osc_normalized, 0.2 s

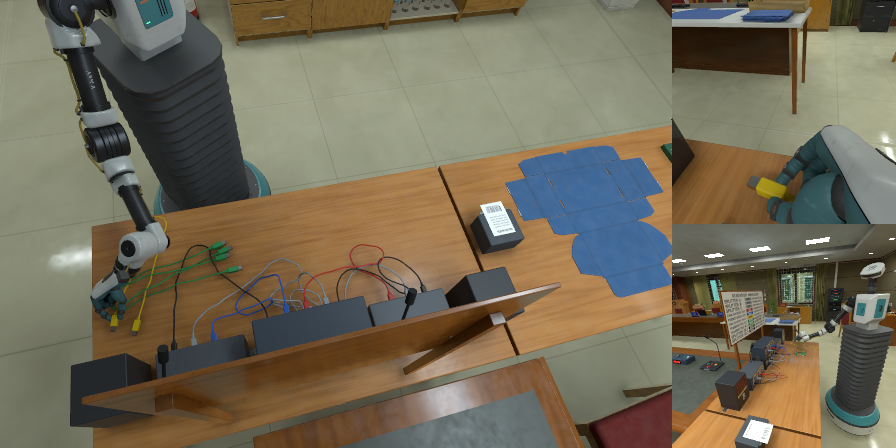R 490 -565 34, 51 -35 -79, -57 -82 0, 3, tips 15 34 124, 16 61 125, 6 45 65, -10 41 58, -22 41 53. Base. Camera 1058 -407 1231, -27 37 -89, 70 71 8

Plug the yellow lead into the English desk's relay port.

[-0.047, 0.037, 0.202, -0.007, -0.016, 0.027, 1.00, 0.006, 0.010, -0.001, 0.000, -0.009, -0.006, 0.000, 0.001, -0.007, 0.000, 0.000, 0.000, 0.000, 0.002, -0.011, 0.000, 0.000, 0.000]
